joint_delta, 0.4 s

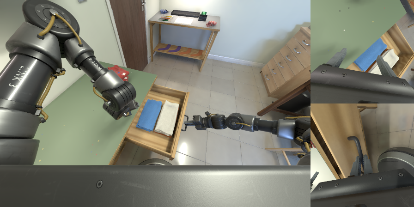R joints 50 57 -98 102 -13 2 -43, 438 -224 694, 25 70 -67, -23 -63 -74, 10. L joints 106 5 -129 137 -73 -41 62, 454 148 876, 54 0 -84, 28 -94 18, 90. Torso joints 697. Base. Head 0 54. Camera 122 -1 1383, 58 0 -81, 0 -100 0

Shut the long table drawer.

R504458509494490469521491 L500502500499501500497500 B500500500 E500500
